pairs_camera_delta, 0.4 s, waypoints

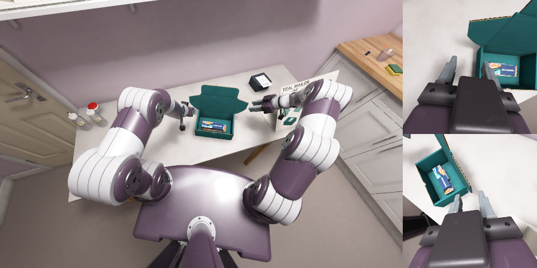R 298 -160 820, -62 -2 79, 51 -77 39, 40. L -77 -139 832, 14 -17 97, 97 20 -11, 59. Base. Camera 845, 0 -47 -88

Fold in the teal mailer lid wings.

R: position x=+5 y=-17 z=+7 rotation rx=-1.1 ry=-8.5 rz=-20.3 | L: position x=-29 y=-21 z=-8 rotation rx=+13.0 ry=+3.7 rz=+0.9
